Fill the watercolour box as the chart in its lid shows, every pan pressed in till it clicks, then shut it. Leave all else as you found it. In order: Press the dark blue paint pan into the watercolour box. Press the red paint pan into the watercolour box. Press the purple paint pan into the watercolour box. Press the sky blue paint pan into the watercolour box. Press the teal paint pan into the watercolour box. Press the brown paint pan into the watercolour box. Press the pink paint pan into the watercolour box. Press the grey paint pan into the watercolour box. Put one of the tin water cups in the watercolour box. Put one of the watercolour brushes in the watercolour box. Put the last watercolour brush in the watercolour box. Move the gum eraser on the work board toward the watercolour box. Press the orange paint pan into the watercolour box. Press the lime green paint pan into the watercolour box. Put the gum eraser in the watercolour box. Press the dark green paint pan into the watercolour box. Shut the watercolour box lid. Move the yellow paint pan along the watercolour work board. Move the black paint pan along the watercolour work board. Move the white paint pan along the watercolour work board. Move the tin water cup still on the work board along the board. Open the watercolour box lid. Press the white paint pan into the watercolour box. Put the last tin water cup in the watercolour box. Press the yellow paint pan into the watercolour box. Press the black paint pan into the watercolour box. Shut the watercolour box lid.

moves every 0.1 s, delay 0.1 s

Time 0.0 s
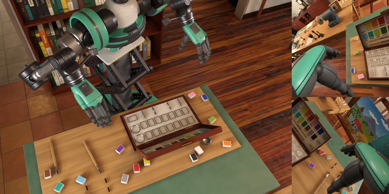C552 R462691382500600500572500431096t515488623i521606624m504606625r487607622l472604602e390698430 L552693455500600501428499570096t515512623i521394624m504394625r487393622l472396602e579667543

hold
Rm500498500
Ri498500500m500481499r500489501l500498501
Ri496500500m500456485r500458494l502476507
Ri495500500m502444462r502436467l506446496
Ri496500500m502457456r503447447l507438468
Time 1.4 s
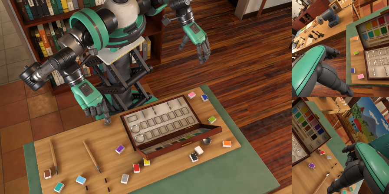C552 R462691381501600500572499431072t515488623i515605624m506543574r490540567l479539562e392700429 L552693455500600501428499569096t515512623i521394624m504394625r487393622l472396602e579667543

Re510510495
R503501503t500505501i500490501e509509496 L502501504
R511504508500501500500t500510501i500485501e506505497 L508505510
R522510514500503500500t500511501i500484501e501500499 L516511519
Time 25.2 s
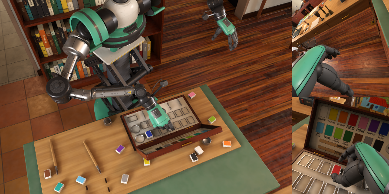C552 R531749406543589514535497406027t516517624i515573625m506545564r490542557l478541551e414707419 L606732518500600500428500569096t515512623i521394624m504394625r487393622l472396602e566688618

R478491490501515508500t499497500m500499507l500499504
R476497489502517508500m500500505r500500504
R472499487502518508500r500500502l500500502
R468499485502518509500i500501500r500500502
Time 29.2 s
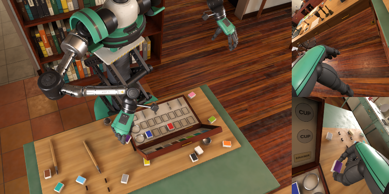C552 R487746386500600500462500407016t515524624i515568625m507543569r490540562l479540556e411701419 L605732518500600500428500569096t515512623i521394624m504394625r487393622l472396602e566688618

R524500512501482499500i502486496m500500497r500500497l500500498
R526500513501482499500
R526500513500482500500m500500497r500501497l500501498
R525500513500482500500
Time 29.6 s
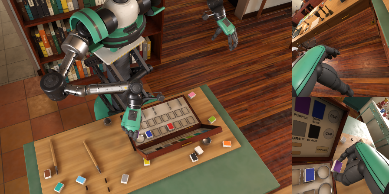C552 R497746391500600500488500401016t515524624i516568625m507543566r490540559l479540553e414702418 L605732518500600500428500569096t515512623i521394624m504394625r487393622l472396602e566688618

R525500512500482499500
R524500512500482499500m500501498r500501499l500501498
R521500511500482500500e505497498
R518501509500482500500e501497499
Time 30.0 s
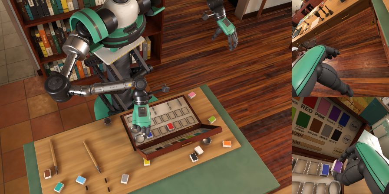C552 R507746396500600500514500401017t515524624i516568625m507544563r490541557l478542551e418703417 L605732518500600500428500569096t515512623i521394624m504394625r487393622l472396602e566688618

R516503508500482499500t502514496i501486496m500501499r500501499
R518510510500485499500
R520516510500488499500
R515520508500493500500
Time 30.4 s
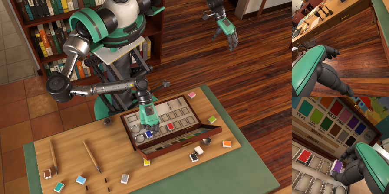C552 R515750400500600500536500407017t515524624i515568625m507545563r490542556l478542551e420705417 L605732518500600500428500569096t515512623i521394624m504394625r487393622l472396602e565688618

R508519504500496500500
R502512501
hold
hold
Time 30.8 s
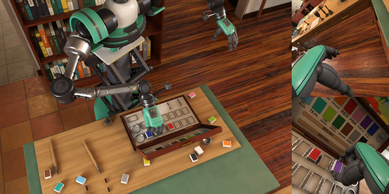C552 R517755401500600500539500408017t515524624i515568625m507545563r490542556l478542551e421707417 L605732518500600500428500569096t515512623i521394624m504394625r487393622l472396602e566688618

R500500500
R500500500500500499500
R500502500500499498500
R499503499499498497500
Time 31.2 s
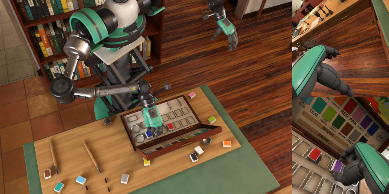C552 R517755401502600500540499408017t515524624i515568625m507545563r490542556l478542551e420707417 L606732518500600500428500569096t515512623i521394624m504394625r487393622l472396602e565688618

R499504499
R499504500
R500504500
R500504500
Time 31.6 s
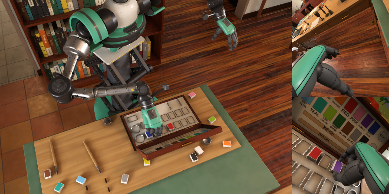C552 R517757401503600499541498409017t515524624i515568625m507545563r490542556l478542551e419707418 L605732518500600500428500569096t515512623i521394624m504394625r487393622l472396602e565688618

hold
hold
R500500500t500514497r500501499
hold
Rt500517496i503484495
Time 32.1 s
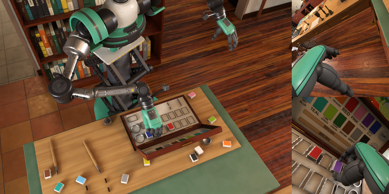C552 R517758401503600499541498409017t515524624i515567625m507545563r490542556l478542551e419707418 L605732518500600500428500569096t515512623i521394624m504394625r487393622l472396602e565688618

R500501500t501521495i503480494
R500502500
R500504500t502522494
R500507500
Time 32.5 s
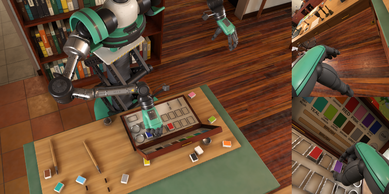C552 R517758401503600499541498409017t514524624i515567625m507545563r490543556l478542551e419707418 L605732518500600500428500569096t515512623i521394624m504394625r487393622l472396602e565688618

R499509500
R499511500
R499513500
R500514500
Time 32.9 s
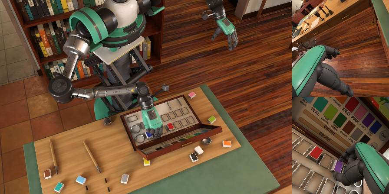C552 R517759401504600499541497409017t514525624i515567625m507545563r490543556l478542551e419708418 L605731518500600500428500569096t515512623i521394624m504394625r487393622l472396602e565687618

R501501499500500500500
R500501499
R500502499
hold
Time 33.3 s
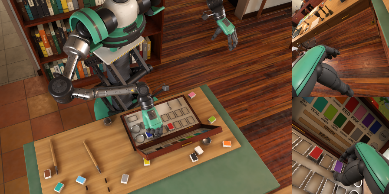C552 R517758401504600499541497409017t514524624i515567625m507545563r490543556l478542551e419708418 L605732518500600500428500569096t515512623i521394624m504394625r487393622l472396602e566688618

hold
hold
R500502500501500501500t502520495
R499500500t501510498i501491498
